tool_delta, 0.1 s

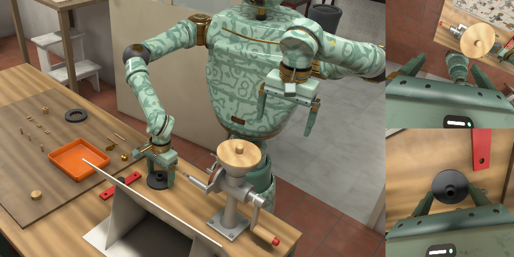R -70 857 942, 0 100 0, -75 0 67, 84. L 242 500 756, 0 100 0, -85 0 52, 110. Base. Camera 879, 3 57 82, 100 -4 0

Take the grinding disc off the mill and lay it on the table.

R500501501500500500521 L500501500500500500500 B500500500
